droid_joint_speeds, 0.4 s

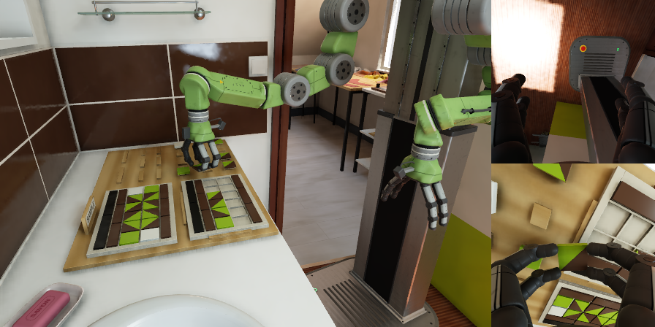R joints 0 7 53 45 136 129 29, 579 -187 55, 4 3 -100, -26 96 2, 34, tips 18 -26 130, 18 24 130, -18 25 130, -18 -25 130. L joints 2 -61 7 148 142 115 -130, 126 199 6, 0 0 -100, 0 -100 0, 126, tips 18 74 147, 18 -74 147, -18 -74 147, -18 74 147. Torso joints 732. Base. Camera 804 660 456, -37 -83 -41, -91 41 -2

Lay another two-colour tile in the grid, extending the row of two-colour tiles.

[-0.36, 0.08, -0.31, 0.23, 0.05, -0.09, 1.31, 0.85, 0.000, 0.000, 0.000, 0.000, 0.000, 0.000, 0.000, 0.000, 0.000, 0.000, 0.000, 0.000, -0.01, 0.00, 0.00, 0.00, 0.00, 0.00, 0.01, 0.00, 0.000, 0.000, 0.000, 0.000, 0.000, 0.000, 0.000, 0.000, 0.000, 0.000, 0.000, 0.000, 0.000, 0.000, 0.000, 0.000]
